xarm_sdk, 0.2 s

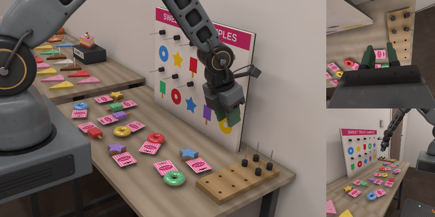R 564 -118 149, 32 -5 -95, -2 -100 4, 32. Camera -63 -700 571, 52 73 -43, 82 -57 3
arm.set_servo_cartesian([564.3, -118.4, 149.3, 177.3, -18.9, -0.3])
arm.set_gripper_position(285)

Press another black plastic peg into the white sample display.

arm.set_servo_cartesian([578.0, -150.1, 137.6, 178.7, -9.7, 0.0])
